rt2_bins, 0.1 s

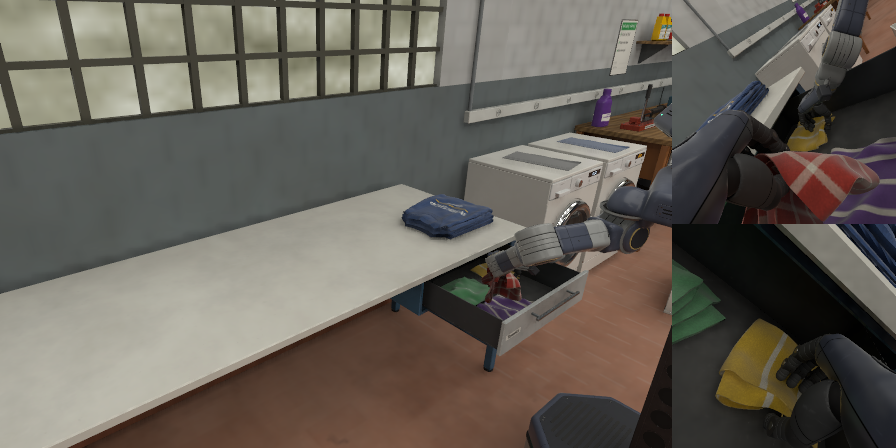R 557 -101 651, 27 0 -96, 96 0 27, 38, tips 15 21 125, 21 73 125, 4 73 126, -13 74 122, -27 76 109. L 422 171 808, 22 -38 -90, -45 78 -44, 0, tips 16 -43 122, 21 -59 126, 4 -58 124, -12 -54 122, -28 -55 109. Base. Camera -324 1504 1611, 72 -57 -40, -62 -79 0

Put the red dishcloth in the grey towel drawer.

0 124 128 129 128 131 128 148 128 128 128 128 128 128 128 129 128 128 129 128 128 128 128 128 128 128 128 128 128 255 128 128 128 128 128 128 128 128 128 128 128 128 128 128 128 128 128 128
